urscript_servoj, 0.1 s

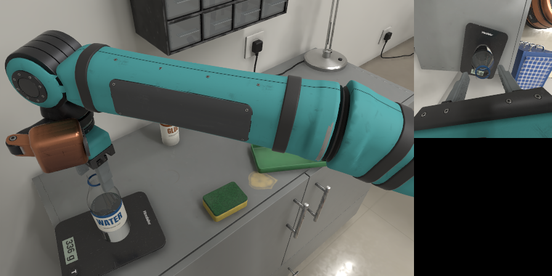R joints -37 18 69 0 92 -71, 687 466 211, 0 0 -100, -95 -30 0, 60. Camera 259 520 654, 59 -43 -68, -61 -80 -2
servoj([-0.6396, 0.3221, 1.2034, 0.0002, 1.6129, -1.2325])
rq_move(115)

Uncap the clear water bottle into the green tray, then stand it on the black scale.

servoj([-0.6388, 0.3251, 1.1743, -0.0001, 1.6406, -1.2333])
rq_move(47)
